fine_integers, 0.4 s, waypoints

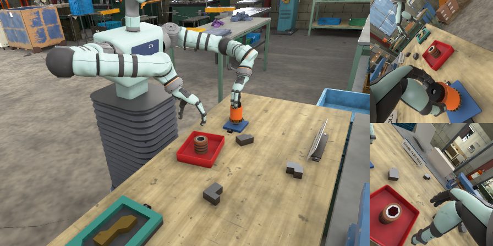R 524 -247 171, -1 0 -100, 99 10 -1, 74, tips 13 -4 105, 18 83 106, 3 82 106. L 554 52 112, 0 2 -100, -15 99 2, 47, tips 13 -9 104, 18 -69 105, 3 -69 105. Base. Camera 975 -897 594, -52 70 -48, 82 56 -6
52437,-24673,17130,-21003,-23291,120,7435,1280,-440,10455,1781,8263,10551,318,8246,10579,55380,5176,11188,-2363,31315,244,4708,1269,-932,10428,1766,-6873,10513,330,-6927,10529,0,0,0

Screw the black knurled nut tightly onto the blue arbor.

52461,-24708,17145,-21010,-23292,124,7420,1287,-404,10457,1776,8283,10547,323,8266,10578,55281,5072,11178,-15483,27362,154,4710,1267,-941,10425,1762,-6863,10513,332,-6937,10528,-1,-1,1
